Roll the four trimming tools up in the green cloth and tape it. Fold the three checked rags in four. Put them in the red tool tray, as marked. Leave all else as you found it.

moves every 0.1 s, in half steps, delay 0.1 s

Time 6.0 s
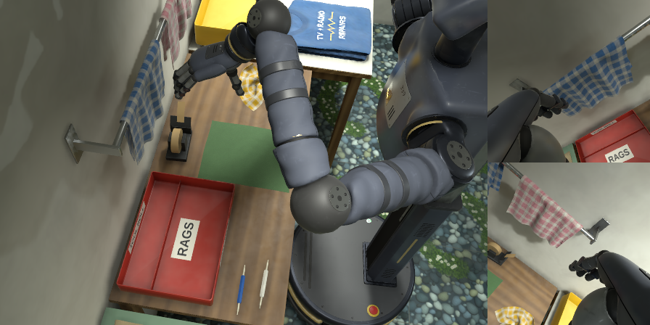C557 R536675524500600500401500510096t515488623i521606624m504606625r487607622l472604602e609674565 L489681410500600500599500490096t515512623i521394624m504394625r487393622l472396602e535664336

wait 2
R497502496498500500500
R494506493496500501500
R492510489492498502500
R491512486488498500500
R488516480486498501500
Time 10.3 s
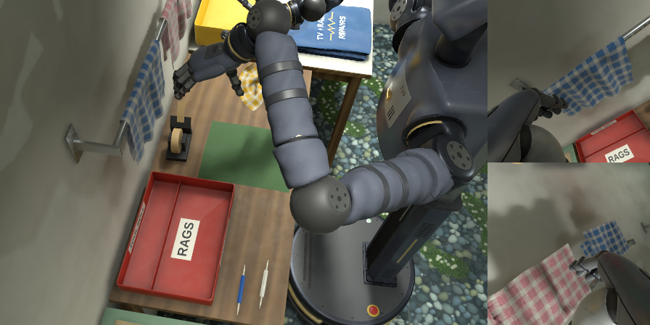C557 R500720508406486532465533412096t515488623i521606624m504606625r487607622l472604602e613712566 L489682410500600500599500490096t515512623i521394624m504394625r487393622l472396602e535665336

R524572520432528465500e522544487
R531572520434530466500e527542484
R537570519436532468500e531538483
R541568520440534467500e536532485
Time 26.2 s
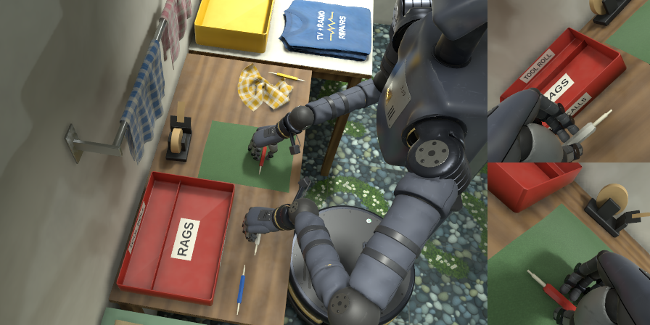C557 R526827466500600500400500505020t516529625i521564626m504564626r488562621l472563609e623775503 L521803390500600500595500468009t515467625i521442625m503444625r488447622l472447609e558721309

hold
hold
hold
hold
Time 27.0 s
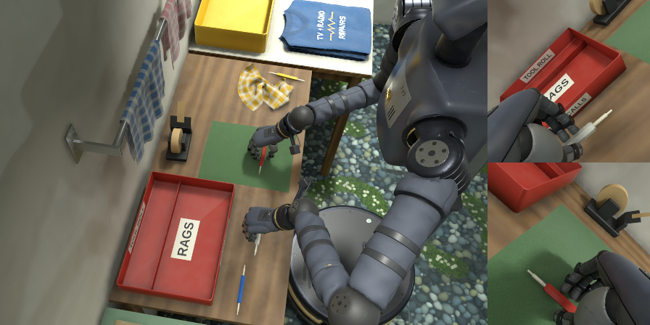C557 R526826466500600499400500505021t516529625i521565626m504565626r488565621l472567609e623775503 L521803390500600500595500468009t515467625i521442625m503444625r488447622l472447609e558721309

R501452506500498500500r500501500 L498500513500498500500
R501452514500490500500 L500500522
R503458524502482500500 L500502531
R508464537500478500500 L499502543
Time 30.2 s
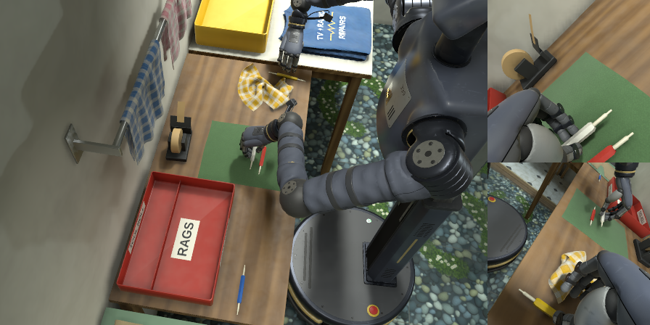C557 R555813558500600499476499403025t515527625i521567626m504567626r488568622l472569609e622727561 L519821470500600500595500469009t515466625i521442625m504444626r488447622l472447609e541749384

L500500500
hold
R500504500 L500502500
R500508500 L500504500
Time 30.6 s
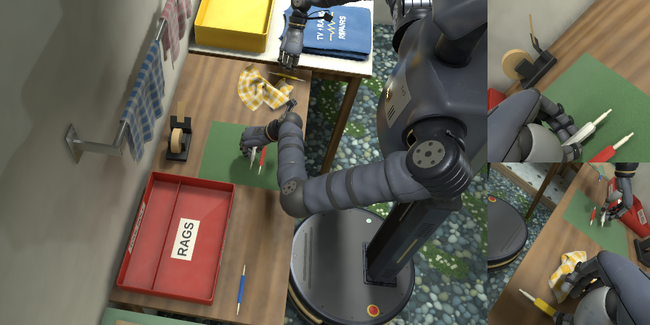C557 R555813558500600500476500403025t515527625i521567626m504567626r488568622l472569609e622727561 L519821470500600500595500469009t515466624i521442625m504443626r488447622l472447609e541749384

R500516500 L502506498
R500522500 L502508498
R500528500 L500510498
R500530500 L500512500
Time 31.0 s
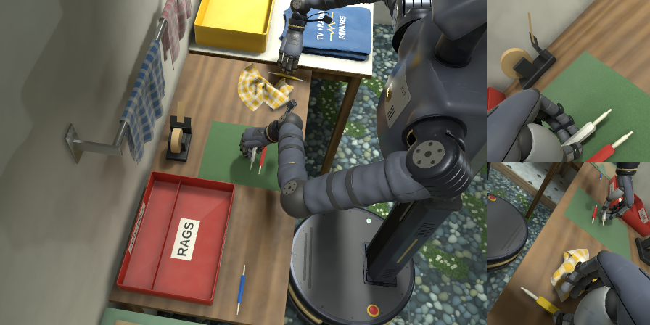C557 R555817558500600500476500403025t515527625i521567626m504567626r488568622l472569609e621731560 L519823470500600500595500469009t515466624i521442625m504443626r488447622l472447609e542750385

R500532500 L500512500
R500532500 L500512498
R500528500 L500510498500502500500
R502524500 L502510498
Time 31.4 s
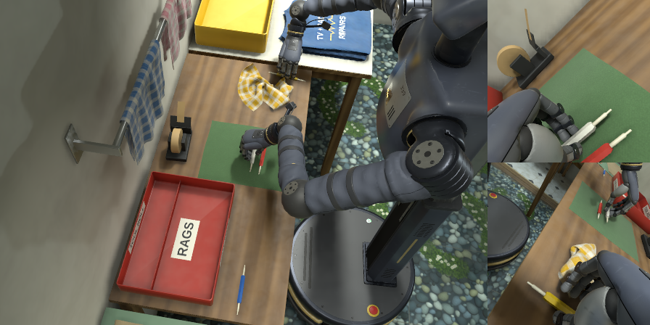C557 R555823558500600499476500403025t515527625i521567626m504567626r488568622l472569609e619735558 L519825470500600500595500469009t515466624i521442625m504443626r488447622l472447609e543751385

R502518500 L500508498
R500512500
Rm500499500
hold
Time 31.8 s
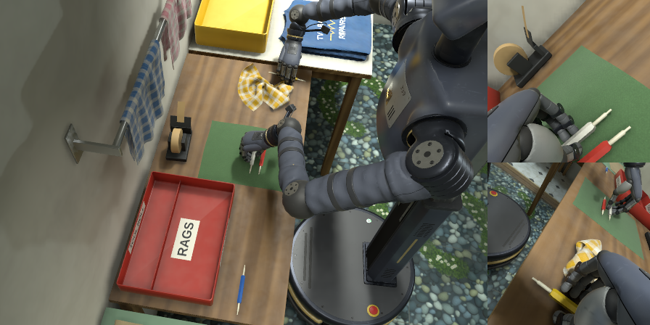C557 R555827558500600500476500403025t515527625i521567626m504567626r488568622l472569609e618738556 L519826470500600500595500468009t515466624i521442625m504443626r488447622l472447609e543751385

hold
Rt500506500i500494500m500494500r500495500l500495500 L500500500t499494499i500503499m500502500r500501500
R500502498 Lt500499500i500501500m500501500r500501500
Rt500507500i500494500m500494500r500495500l501495500 Lt500501500i500498500m500498500r500498500l500498500
Rt500507499i500494499m500494499r500495500l501495500 Lt500502500i500497500m500497500r500497500l500497500
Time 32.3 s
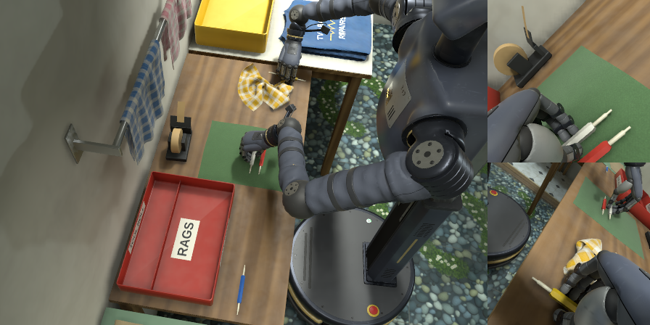C557 R555827558500600500476500403016t516530625i521561626m504562626r488564622l472565609e618738556 L519826470500600500595500468010t516467625i521441626m504443626r487447622l472447609e543751385

Rt500507499i500494499m500494499r500495500l500495500 Lt500503500i500496500m500496500r500495500l500495500
Rt500503499i500494500m500494500r500495500l500495500 L498500500t500504500m500496500r500496500l500496500
Rt500505499i499499500m501500500r500493500l500494500 Lt500501499m500496499r500492500l500492500
Rt500510497i499497499m501499499 Ll500493500
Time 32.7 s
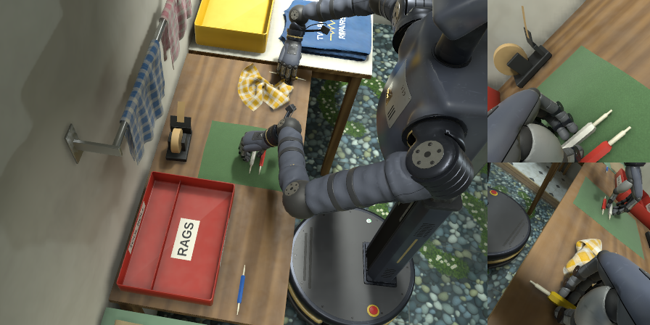C557 R555827558500600500476500403010t515532625i522557626m503557626r488558622l472559609e618738556 L519827470500600500595500468017t515470625i521438626m504439626r487442622l472443609e543751385

Rt501513496i499496497 L500500500l500493500
Rm500498498r500498499 Ll500497500
Rt500512497i500494498m500496499r500497499l500499500
Ri500493498m500496499
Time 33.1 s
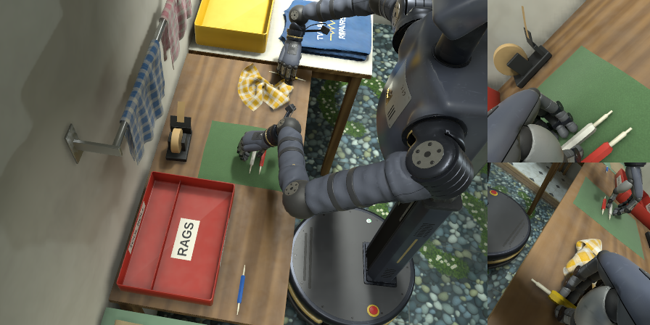C557 R555827558500600500476500403009t516534625i521558625m504558625r487555622l472555609e618738556 L519826470500600500595500468018t516470624i521437626m504437625r487436622l472435609e543751385

Rr500498499
hold
R500500500 Ll500499500
R500494500 L500492500
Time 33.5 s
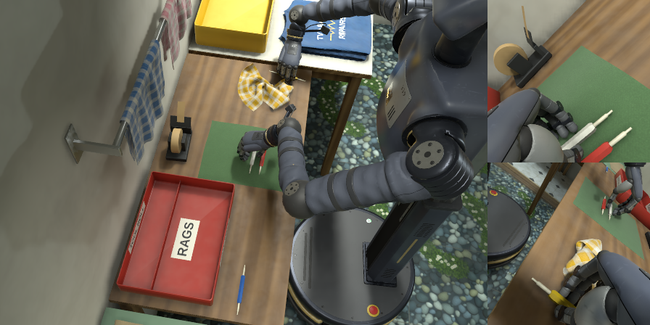C557 R555827558500600500476500403009t516534625i521558625m504557626r487554622l472554609e618738556 L519826470500600500595500468018t516470624i521437626m504436625r487436622l472435609e543751385

R500482500 L500480500t499501501i500498500m500499500r500499500l500498500
R500466500 L500462498l500499500e484482491
R500454500 L501450494t500501500m500499500r500499500e479478488
R500454498500506500500 L500452488e482482479
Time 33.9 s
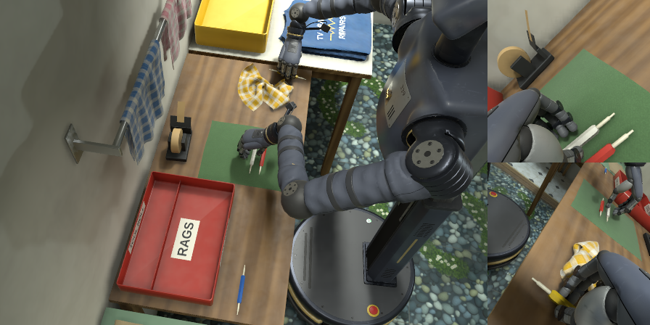C557 R555823558500600500476500403009t516534625i521558625m504557626r487554621l472554609e619735557 L519822470500600500595500468020t515471625i521436626m504436625r487435622l472433609e542749384

R499460496500512500500 L500462478m500499500r500499500l500499500e485486475
R499466494500516500500 L499470465e486488462
R496468491500518500500 L498472451t500501500e486488450
R493470487500518500500 L499474437e487486437
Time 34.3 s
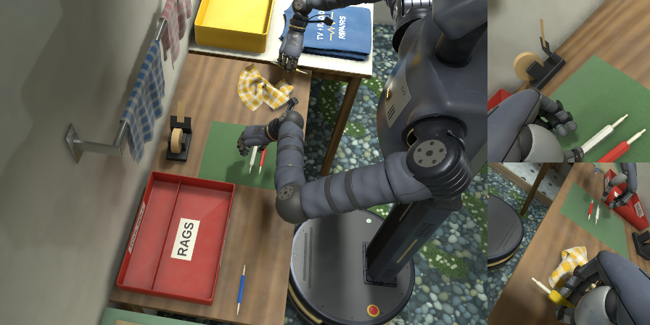C557 R555815557500600500469500405009t516534625i521558625m504557626r487554621l472554609e623728561 L519814465500600500595500468021t515471624i521435626m504435625r487434622l472432609e538746378

R493472483500518500500 L499476427i500499500e491484426
R492474481500516500500 L499480416e496482419
R492476479500516500500 L499480413m500499500r500499500l500499500e501478414
R491478477500518500500e504462509 L499484406e506476409
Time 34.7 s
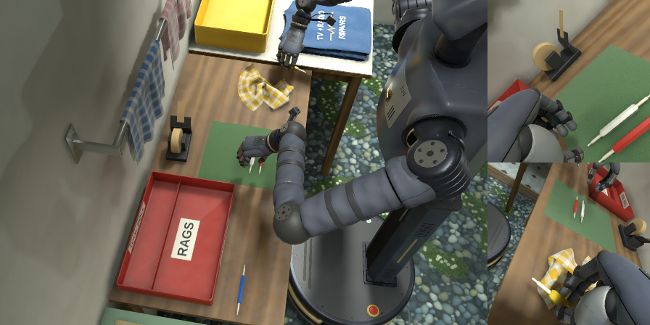C557 R553808554500600500456500410009t516534625i521558625m504557626r487554621l472554609e627719564 L518808448500600500595500468023t515472624i521434626m504435625r487434622l472432609e536742358

R491480475498518500500e500464510 L499486404t500501500e512474408
R489484474498516500500 L499488402e518472409
R488486472500516500500 L497488405i500499500e523468412
R488490470500518500500 L498492409e528468417
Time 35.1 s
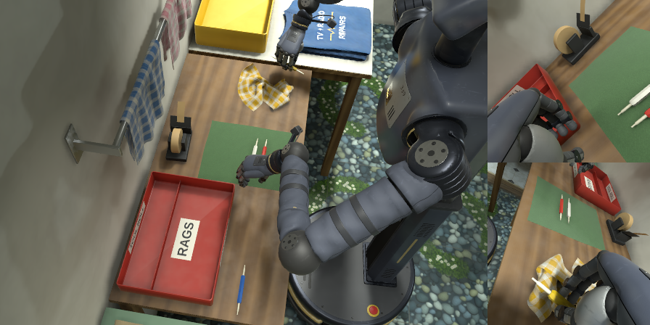C557 R551804548500600499445500417009t516534625i521558625m504557626r487554621l472554609e627712565 L518805427500600500595500468024t515473624i521434626m504434625r487433622l472431609e540735338

R488492470500518500500 L497496415e530468425
R487496468500518500500 L494498422e531468432
R487498466500520500500 L494498428t500501500m500499500r500499500l500499500e531470441
R484500462500524500500t499512496m500497499 L492500430500498500500e532472447
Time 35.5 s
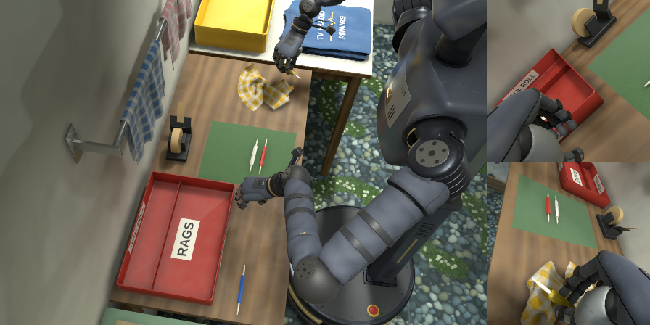C557 R549803542501600499434500425009t516534625i521558625m504557626r487554621l472554609e625708566 L517804410500600500595500468024t515473624i521433626m504434625r487433622l472431609e547729323

R483502455500528500500 L492502432e533474450
R479504447500530502500 L490502433500498500500e534474454
R477506439500528500500 L491504435e532474459
R477504435500526500500 L492504438
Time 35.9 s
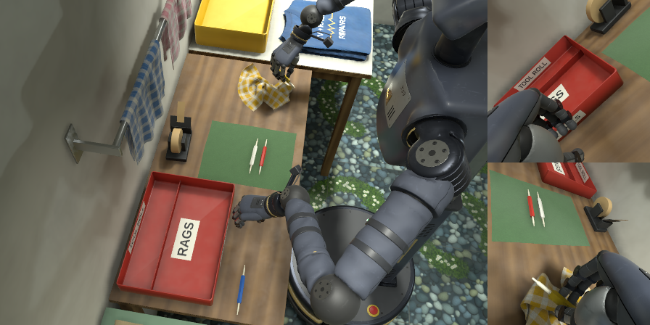C557 R545803533501600500422500438009t516534625i521558625m504557626r487554621l472554609e623707567 L516804397500600500595500469026t515473624i521433626m504433625r487432622l472430609e552724315

R474506434500526500500 L490504441500498500500
R474508430500528500500 L490506441
R471508426500530500500e524624448 L490508439
R468510421500530502500 L492508438500498500500
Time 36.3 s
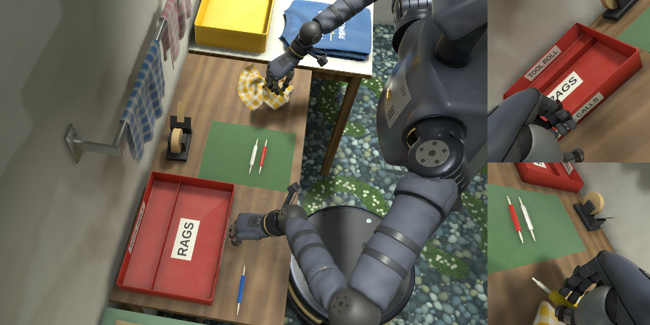C557 R540805519501600499412500453009t516534625i521558625m504557626r487554621l472554609e625722563 L514805384500600500595500470026t515474624i521433626m504433625r487432622l472430609e559720308

R467510419502530502500 L490508439
R469510417502530500500 L491508445
R469512419502530500500 L490510449500498500500
R471514418500528502500 L491512455
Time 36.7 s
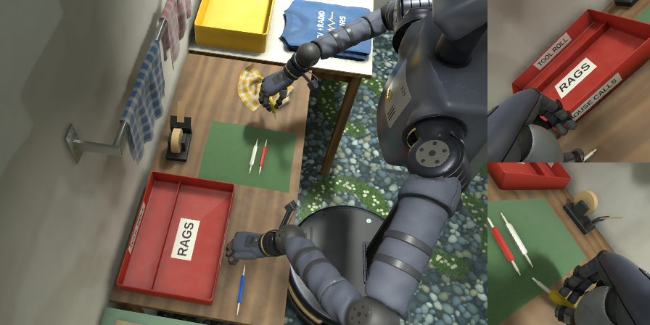C557 R533807502501600499403501474009t516534625i521558625m504557626r487554621l472554609e626749547 L512807372500600500596500471026t515474624i521433626m504433625r487432622l472430609e565715303

R474516422500528502500 L494512458
R477516425500526500500 L495512464
R477516427500522500500 L496514468e504492497
R478522431502516500500 L494520473
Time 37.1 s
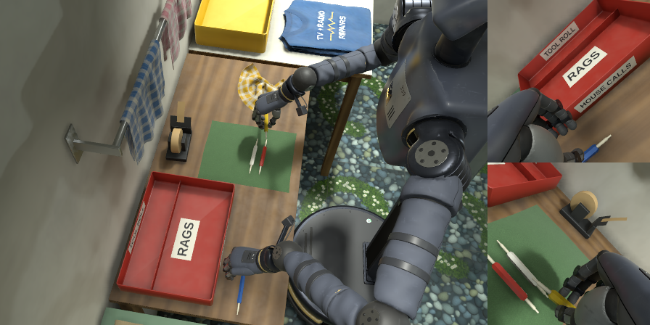C557 R527810483500600499400500497009t516534625i521558625m504557626r487554621l472554609e621769521 L510810362500600500596500472026t515474624i521433626m504433625r487432622l472430609e569713300

R480528433502514500500 L495526476
R483530436500512500500 L496530482
R485528444500512500500 L497528486
R490522459500508502500 L498522490500498500500
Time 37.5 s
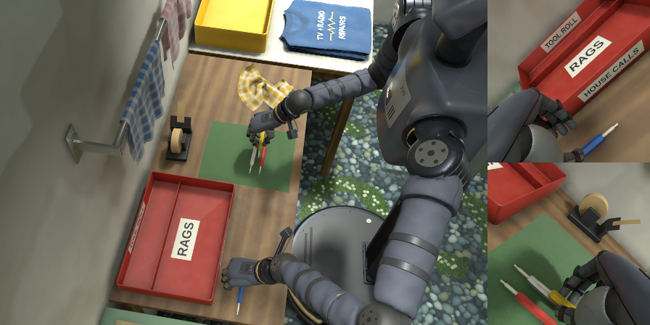C557 R523816469501600500400501507009t516534625i521558625m504557626r487554621l472554609e617775505 L509815357500600500596500472026t515474624i521433626m504433625r487432622l472430609e569715301

R494516473500506502500t498512496i500494498r501498499 L499516494
R497510486
L500502500
hold
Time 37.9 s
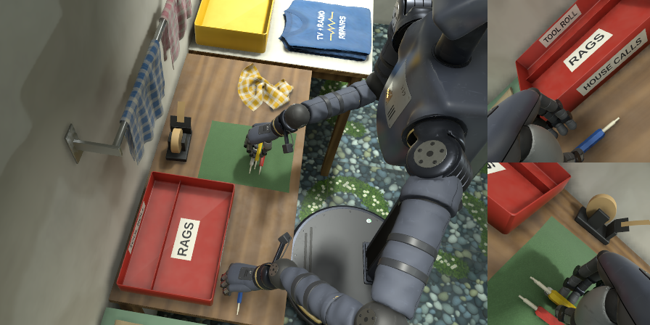C557 R521819464500600500401500511009t515534625i521558625m504557626r488554621l472554609e616776501 L509818356500600501596500473026t515474624i521433626m504433625r487432622l472430609e569716301

hold
L500502500
R500504500 L500510500
R502510500500500498500 L500520500
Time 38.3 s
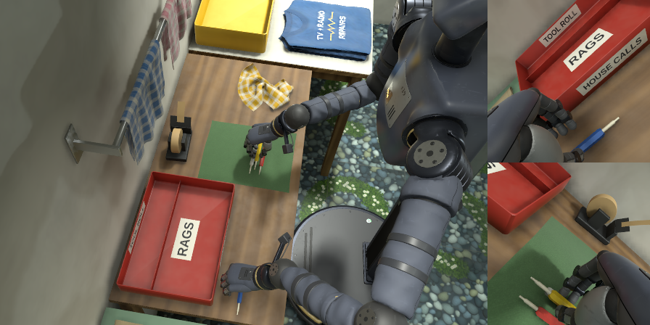C557 R521819464500600500401500511009t515534625i521558625m504557626r488554621l472554609e616776501 L509819356500600500596500473026t515474624i521433626m504433625r487432622l472430609e569716302

R502514500 L500526500
R500514500 L502526500498500500500
R500514500500498500500 L502526500
R502512500 L500524500
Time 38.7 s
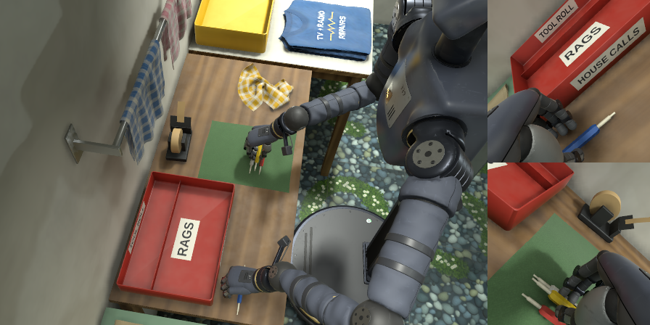C557 R521823463501600500401501510009t515534625i521558625m504557626r488554621l472554609e616776501 L509825356500600500596500473026t515474624i521433626m504433625r487432622l472430609e568721303

R502508500 L500514500
L500506500
R500500500
hold
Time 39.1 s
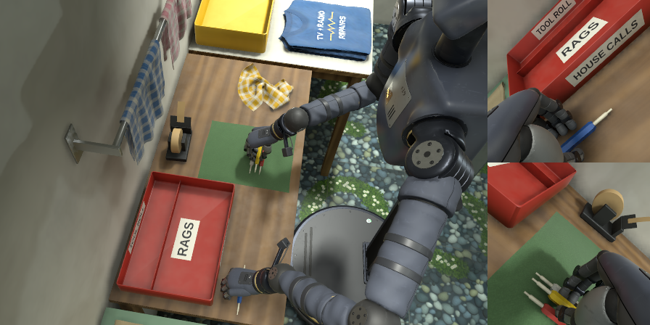C557 R522823463501600500401501510009t515534625i521558625m504557626r488554621l472554609e617776501 L509827356500600500596500473026t515474624i521433626m504433625r487432622l472430609e567722304

hold
Rt499510497i500495499m500497498r500499500 Lt500498500i500504500m500503500r500504500l500503500
Rt500504499i500498499m500499499 Lt500495500i500507500m500505500r500506500l500505500
Rt500499500i500501500m500501500r500501500 Lm500505500r500506500l500505500
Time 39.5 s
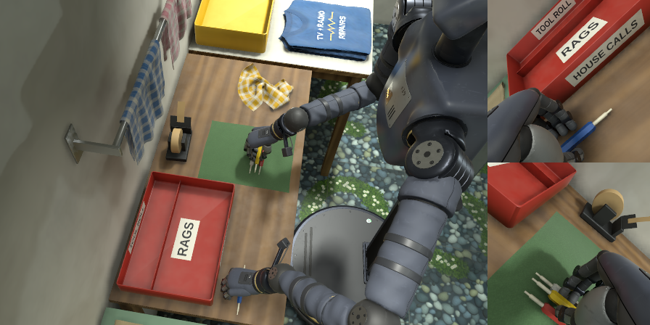C557 R522823463501600500401501510009t515534625i522558626m504557626r488554622l472554609e616776501 L509827356500600500596500473021t515472624i521437626m504435626r487436622l472433609e567722304

Rt500498500i500502500m500502500r500502500l500502500 Lt500496500i500507499m500506499r500506500l501506500
Rt500497500i500503500m500503500r500503500l500504500 Lt500496500i500507499m500506499r500506500l501506500
Rt500496500i500504500m500504500r500504500l500505500 Lt500496500i500506500m500505500r500506499l500505500
Rt500495500i500505500m500506500r500509500l500510500 Lt500501500i500500499m500504501r500506499l500505500
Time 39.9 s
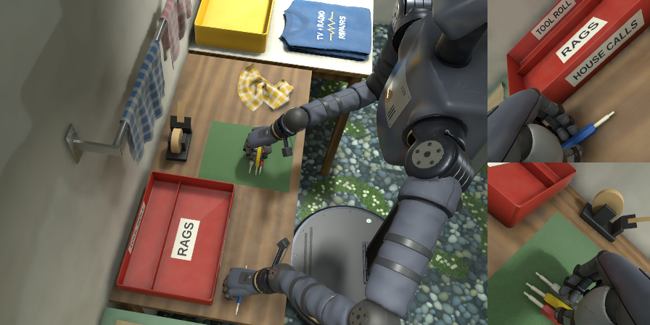C557 R522823463501600500401501510014t515531625i522561625m504560626r488556621l472557609e616776501 L509827356500600500596500473011t515468625i521443626m504442625r487442622l473440609e567722304

Rt500497500i500504500l499509500 Li500499499m500504500r500506500l500505500
Rt500500499i499504500l500507500 Lm500505500l500505500
Rr500502500 Lt501494499i500503500m500500499l500504500
Rt500501500 Lt501489497i500505499m500500499
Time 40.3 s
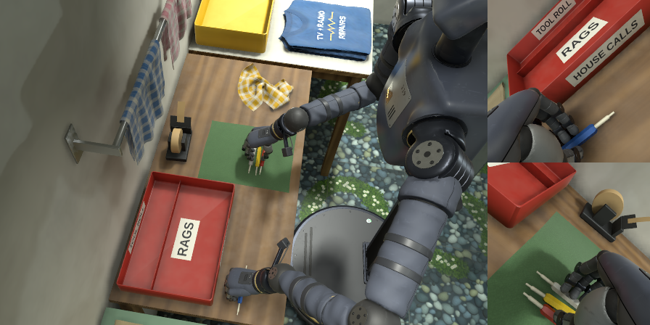C557 R522823463501600500401501510022t515528624i521565625m504565626r488564621l472567609e616776501 L509827356500600500596500473012t515470625i521442625m504446626r487449622l472446609e567722304

Lt501486497i500507499m500501499r500501499
Lt500488497i499506498r501502499
Lm501503499
Lt500490497i499507497
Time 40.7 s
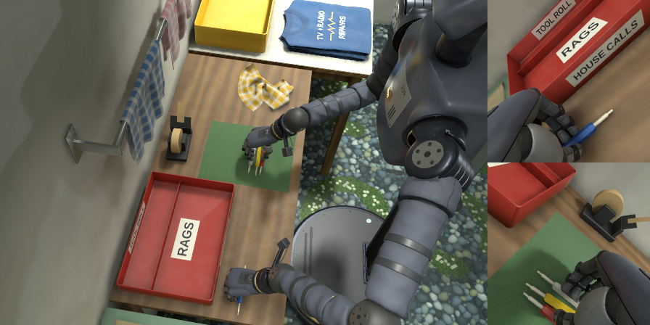C557 R522823463501600500401501510022t515529625i521566625m504565626r488565621l472567609e616776501 L509827356500600500596500473009t515467624i521443626m504444626r487448622l472447609e567722304

Lr500502499
Ri501500500
hold
hold
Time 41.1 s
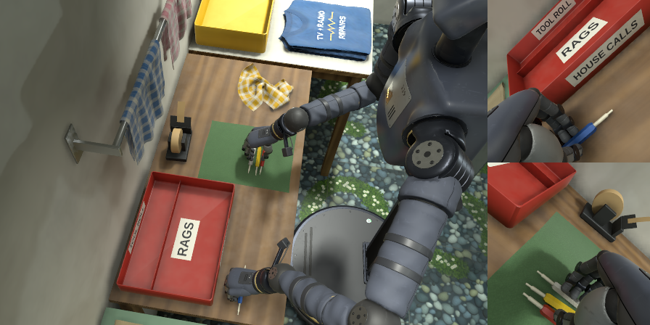C557 R522823463501600500401501510022t515529625i521566625m504565626r488565621l472567609e616776501 L509827356500600500596500473009t515468624i521444625m504445625r487449622l472447609e567722304

hold
Ri500499501
hold
Ri500499500
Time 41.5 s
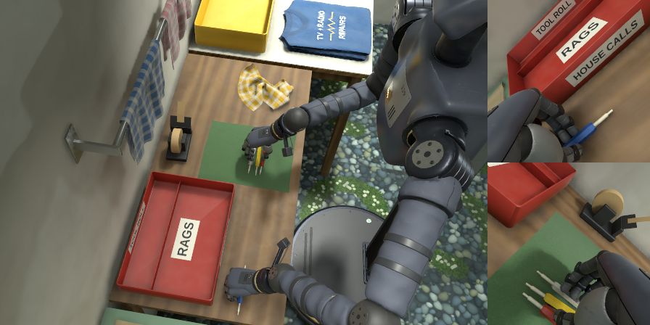C557 R522823463500600500401501510022t515529625i521565626m504565626r488565621l472567609e616776501 L509827356500600500596500473009t515468624i521444625m504445625r487449622l472447609e567722304

hold
Ri500501500
hold
hold
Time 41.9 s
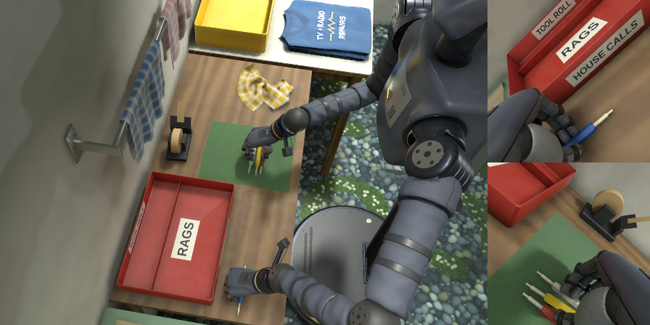C557 R522823463501600500401501510021t515529625i521565626m504565626r488565621l472567609e616776501 L509827356500600500596500473009t515468624i521444625m504445625r487449622l472447609e567722304

Ri499501500
hold
R500498500i500502500r500501500l500501500 L500498500
R500490500 L500490500
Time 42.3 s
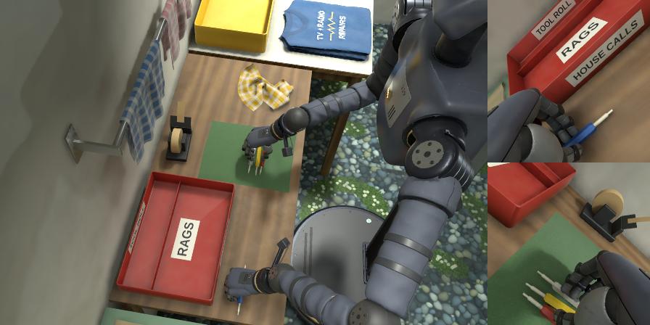C557 R522823463501600500401501510022t515529625i521566626m504565626r488565621l472567609e616776501 L509827356500600500596500473009t515468624i521444625m504445625r487449622l472447609e567722304

R500478502t500498500i500503500m500502500r500502500l500502500 L500478502
R498462502i500501500 L503460504
R502452508t500497500m500502500r500502500l500502500e493498514 L506450507502502500500
R506456519500496502500 L509452516
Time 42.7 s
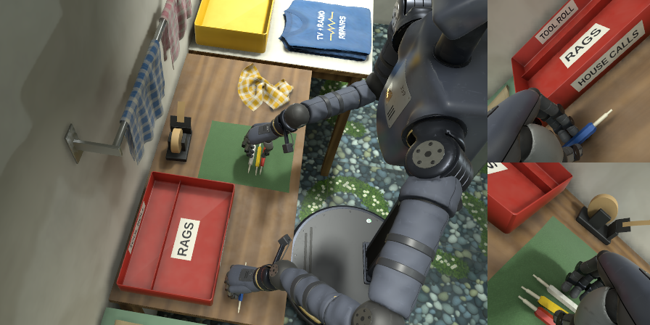C557 R522818464501600500401501510025t515527625i521568626m504567626r488567621l472569609e616776501 L509821356500600500596500473009t515468624i521444625m505445625r487449621l472447609e568719303

R513468536500492500500t500498500i500501500m500502500r500502500l500502500 L515462532e495482497
R522476557500490500500 L521468553
R530480576500488500500t500498500i500502500m500502500r500502500l500502500 L523472571500502500500
R538484586500488500500t500499500 L527476584
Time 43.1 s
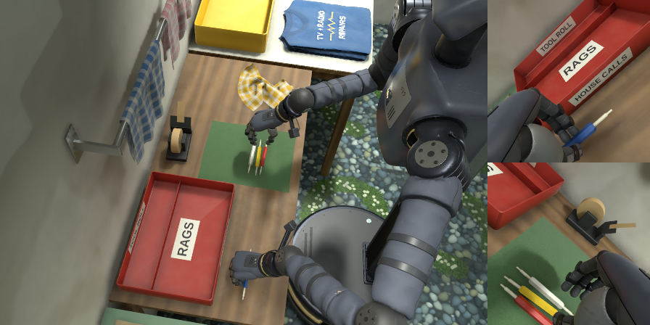C557 R525811473500600500400500504029t515525625i521568626m504569626r488569622l472571609e618773510 L513813364500600501596500472009t515468624i521444625m505445625r487449621l472447609e568715301

R541488590500488500500t500498500i500502500m500502500r500502500l500502500 L527480591500502498500
R537490584500488500500 L525486591
R532492575500490500500 L518492588500502500500e455534542
R527494562500492498500r500501500 L513496585e454534546
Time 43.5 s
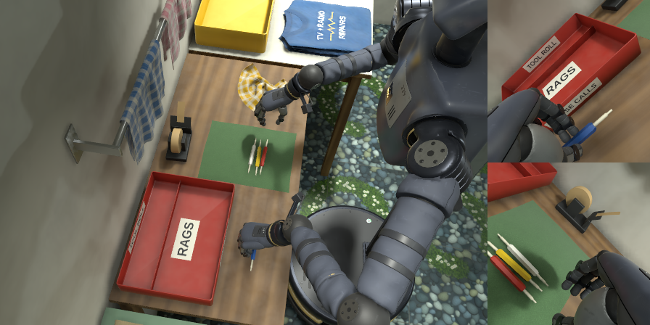C557 R534808493500600500400500495033t515523625i521571626m504571626r488571622l472573609e630761532 L518809386501600500596500470009t515468624i521444625m505445625r487449621l472447609e560722309

R522494551500492498500t500499500i500501500l500501500 L508498580e457536550
R519494545500492500500 L508500578e460538553
R519494543500494500500m500501500 L508500578e461536557
R521496541500494500500 L506500580e462536563
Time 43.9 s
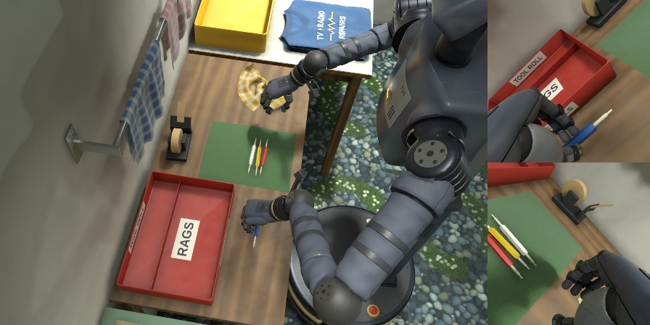C557 R538807502500600500401500489034t515522625i521571626m504571626r488572622l472574609e633754540 L520809401500600500595500470009t515468624i521444625m505445625r487449621l472447609e553728317

R519496541500494500500t500499500r500501500 L506500580e464536566
R519496541500494500500 L504502581e467534568
R518496537500494500500 L504500581e472532571
R517498533500494500500 L504500581e474528573
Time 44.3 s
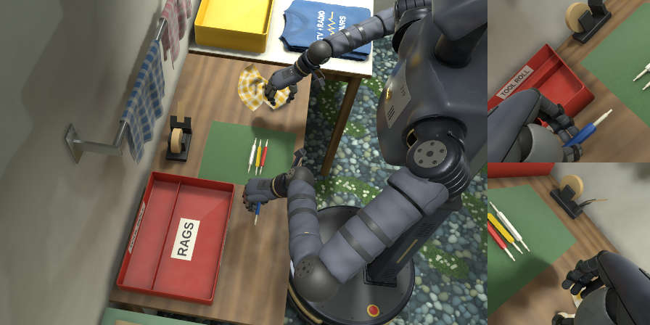C557 R542806511500600500401500485035t515522625i521572626m504572626r488573622l472574609e637744548 L521809418500600500595500470009t515468624i521444625m505445625r487449621l472447609e545736330

R515498534500494500500i500501500m500501500l500501500 L506502580
R515498532500494500500 L506502578
R514498528500494500500t500499500 L506502578
R513498526500494500500 L504500579e487518576
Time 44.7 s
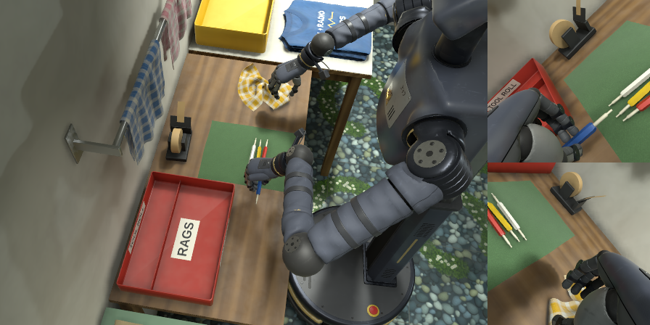C557 R545805517500600500402500481036t515522625i521572626m504573626r488573622l472574609e638734554 L522809435501600500595500470009t515468624i521444625m505445625r487449621l472447609e541742346

R513498524500494500500r500501500l501501500 L505502576e487514578
R510500520500496500500 L505502575e493514575
R509500516500496500500l500501500 L506506572e501516573
R509498514500496500500 L506516572t499490497m499501499r500501500e506516572
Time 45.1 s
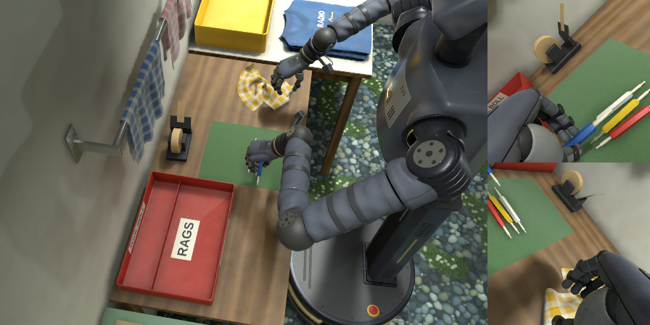C557 R548805523500600500403500477037t514521625i521572626m504573626r488574622l473575609e638725559 L523810453501600500595500470009t515468624i521444625m505445625r487449621l472447609e539746366

R506500511 L508526568e510516571
R506500509500498498500 L506534560
R504500507 L504534550
R503500504500498500500 L503526534
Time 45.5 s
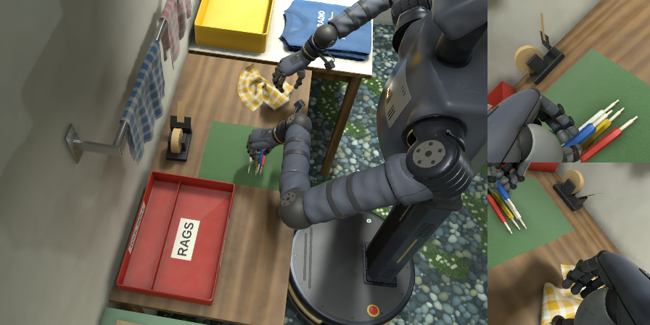C557 R549805525500600500403500475037t514521625i521572626m504573626r488574622l472576609e637721560 L524817466501600500595500470009t514467624i521444625m503444625r487449622l472447609e541750380

R502500502 L504514520
L502504508
hold
hold
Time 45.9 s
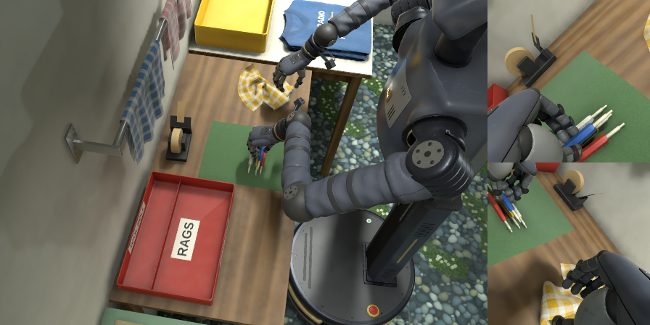C557 R549805525500600500403500474037t514521625i521572626m504573626r488574622l472576609e637720561 L525819469500600500595500470009t514467624i521444625m503444625r487449622l472447609e543751383

L500502498
L500510498
L500518498
L500520500
L500518500
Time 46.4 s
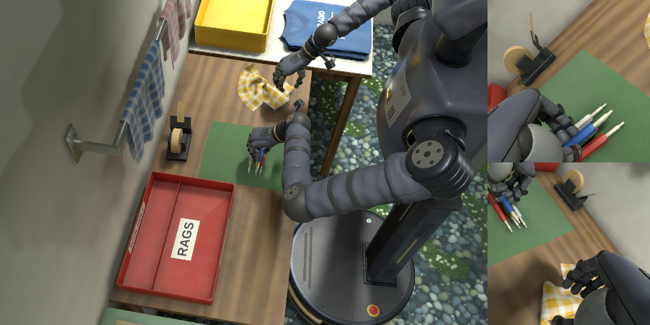C557 R549805525500600500403500474037t514521625i521572626m504573626r488574622l472576609e637720561 L525821469500600500595500470009t514467624i521444625m503444625r487449622l472447609e543752383

L500512500
hold
hold
hold
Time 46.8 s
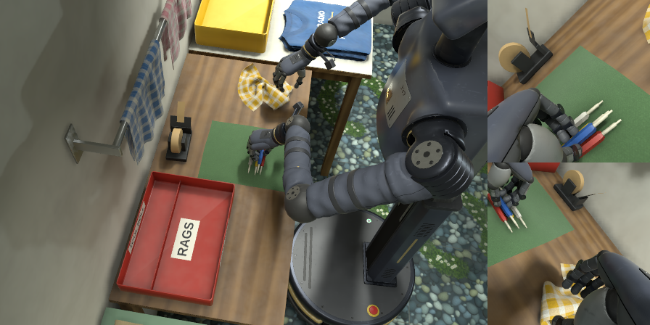C557 R549805525500600500403500474037t514521625i521572626m504573626r488574622l472576609e637720561 L525823469500600500595500470009t514467624i521444625m503445625r487449622l472447609e544752383

hold
Lt500495499i500503499m500501500
Lt501500500i500501500m500501500r500501500
Lt500502500i500499500m500498500r500498500l500498500
Lt500503500i500497500m500497500r500496500l500497500
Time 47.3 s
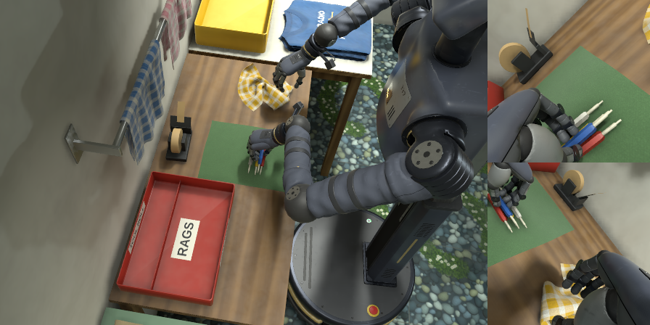C557 R549805525500600500403500474037t514521625i521572626m504573626r488574622l472576609e637720561 L525823469500600500595500470011t515469625i521443626m503444625r487449622l472447609e544752383

Lt500503500i500496500m500495500r500495500l500495500
Li500494500m500493500r500492500l500493500
Lt500501500r500492499l500489500
Lt500499500r500492500l500493500
